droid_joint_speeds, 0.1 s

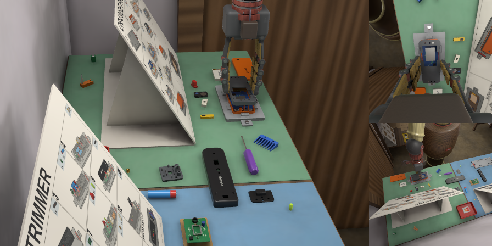R joints 50 19 36 97 0 28 -127, 357 -391 855, 0 1 -100, 97 -23 0, 51. Torso joints 243. Base. Camera 839 571 1418, -29 -80 -53, -94 33 2

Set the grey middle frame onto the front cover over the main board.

[0.04, -0.04, 0.05, 0.05, 0.14, -0.16, -0.16, 0.68, 0.000, 0.000, 0.000, 0.00]
